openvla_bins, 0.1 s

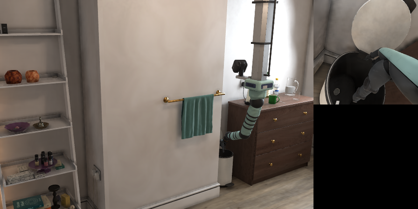R 680 472 3449, -2 95 31, -24 -31 92, 72, tips 15 -12 123, 26 105 124, 5 43 75, -11 40 66, -27 37 59. Base. Camera 1703, 1 -97 -25

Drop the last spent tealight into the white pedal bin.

129 126 126 129 129 128 176 128 132 128 128 125 128 128 128 128 128 128 128 128 128 128 128 128 128
